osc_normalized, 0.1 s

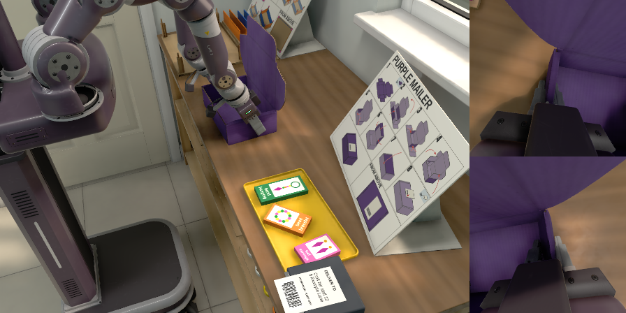R 514 -72 32, 42 5 -91, 6 -100 -3, 29. L 504 150 24, 53 3 -85, 4 -100 -1, 13. Base. Camera 180 -1038 793, 20 74 -65, 95 -31 -7

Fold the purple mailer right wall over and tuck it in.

[0.005, -0.005, 0.000, -0.005, -0.024, -0.005, 0.47, 0.002, 0.002, -0.002, 0.000, 0.000, 0.000, 0.82, 0.000, 0.000, 0.000]
